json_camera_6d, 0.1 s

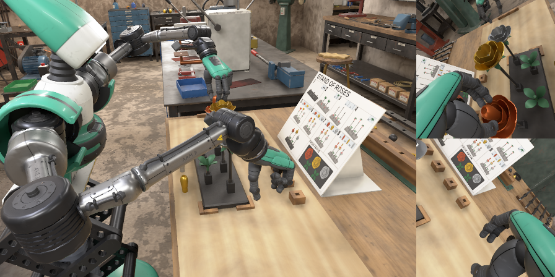R 134 116 737, 5 90 44, 84 -27 47, 43, tips 15 18 125, 24 76 126, 6 76 125, -10 41 66, -21 39 60. L 25 -132 1078, 3 90 44, -57 -35 75, 29, tips 15 -25 124, 23 -69 125, 6 -69 125, -10 -39 63, -21 -40 57. Base. Camera 598, -4 -90 -44
{"right": {"position": [0.134, 0.116, 0.737], "rotation": [-0.542, -0.349, 0.764, 0.839, -0.275, 0.470], "gripper": 0.043, "thumb": [0.015, 0.018, 0.125], "index": [0.024, 0.076, 0.126], "middle": [0.006, 0.076, 0.125], "ring": [-0.010, 0.041, 0.066], "little": [-0.021, 0.039, 0.060]}, "left": {"position": [0.025, -0.132, 1.078], "rotation": [-0.824, 0.277, -0.495, -0.566, -0.349, 0.747], "gripper": 0.029, "thumb": [0.015, -0.025, 0.124], "index": [0.023, -0.069, 0.125], "middle": [0.006, -0.069, 0.125], "ring": [-0.010, -0.039, 0.063], "little": [-0.021, -0.040, 0.057]}, "base": [0.000, 0.000, 0.000]}

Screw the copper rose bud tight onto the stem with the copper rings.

{"right": {"position": [0.134, 0.116, 0.737], "rotation": [-0.542, -0.349, 0.765, 0.839, -0.274, 0.470], "gripper": 0.043, "thumb": [0.015, 0.017, 0.125], "index": [0.024, 0.075, 0.126], "middle": [0.006, 0.076, 0.125], "ring": [-0.010, 0.041, 0.066], "little": [-0.021, 0.039, 0.060]}, "left": {"position": [0.026, -0.132, 1.077], "rotation": [-0.485, 0.405, -0.775, -0.874, -0.184, 0.450], "gripper": 0.029, "thumb": [0.015, -0.025, 0.124], "index": [0.023, -0.069, 0.125], "middle": [0.006, -0.069, 0.125], "ring": [-0.010, -0.040, 0.064], "little": [-0.021, -0.040, 0.059]}, "base": [0.000, 0.000, 0.000]}
